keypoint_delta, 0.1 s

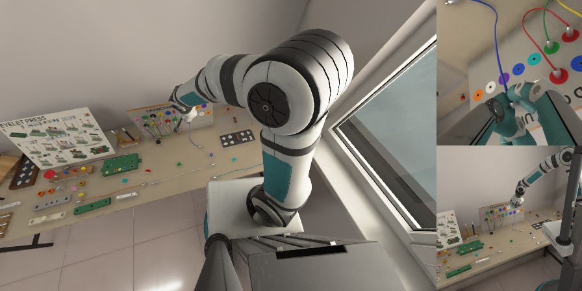R -159 594 502, -11 89 44, -24 -45 86, 28, tips 0 28 100, 7 0 144, 12 15 145, -13 14 146, -8 0 144. Base. Camera 837, 0 88 48, 100 0 0

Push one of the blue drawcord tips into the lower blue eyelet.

R499543502496494512503507487t500500501i482503487m494498497r507496496l520501487 B500500500
